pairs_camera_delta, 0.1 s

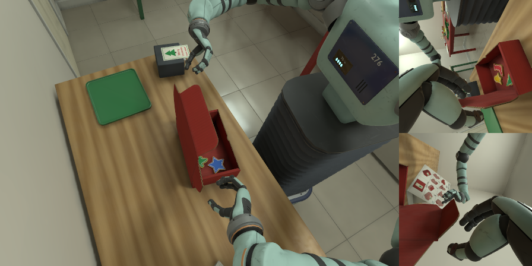R -22 -193 682, -53 85 -2, 65 39 -66, 32, tips 13 17 105, 17 62 106, 4 61 105. L 42 141 534, -64 -4 77, -54 73 -41, 33, tips 13 -17 104, 18 -62 105, 3 -62 105. Base. Camera 759, 5 -48 -87

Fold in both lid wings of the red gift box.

R: position x=-23 y=-7 z=+9 rotation rx=+9.4 ry=-11.6 rz=-7.4 thumb thumb_x=+0 thumb_y=+0 thumb_z=+0 middle middle_x=+0 middle_y=+0 middle_z=+0 | L: position x=-21 y=-2 z=-3 rotation rx=-0.8 ry=+1.2 rz=+12.4 grip=+1 thumb thumb_x=+0 thumb_y=+0 thumb_z=+0 middle middle_x=+0 middle_y=+0 middle_z=-1 | base forward=+0 left=+0 turn_left=+0.0
